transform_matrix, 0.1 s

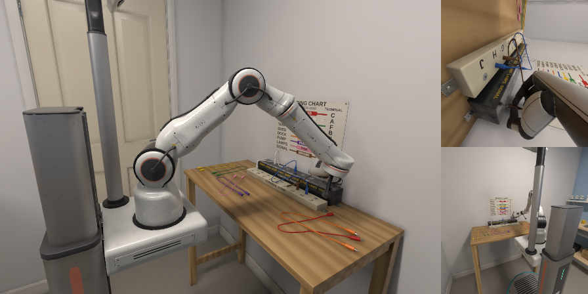R 819 -107 96, 85 0 -53, 2 100 2, 0, tips 24 52 155, 26 79 157, 9 63 91, -14 60 81, -31 58 73. Base. Camera -81 -642 472, 48 84 -24, 87 -50 1
matrix: -0.532 0.017 0.847 0.819 0.026 1.000 -0.003 -0.107 -0.846 0.020 -0.532 0.096; gripper: 0.000; thumb: 0.024 0.052 0.155; index: 0.026 0.079 0.157; middle: 0.009 0.063 0.091; ring: -0.014 0.060 0.081; little: -0.031 0.058 0.073
base: 0.000 0.000 0.000

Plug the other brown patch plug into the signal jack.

matrix: -0.533 0.017 0.846 0.819 0.049 0.999 0.011 -0.109 -0.844 0.047 -0.534 0.092; thumb: 0.027 0.070 0.145; index: 0.030 0.062 0.147; middle: 0.009 0.063 0.093; ring: -0.014 0.060 0.082; little: -0.030 0.058 0.074
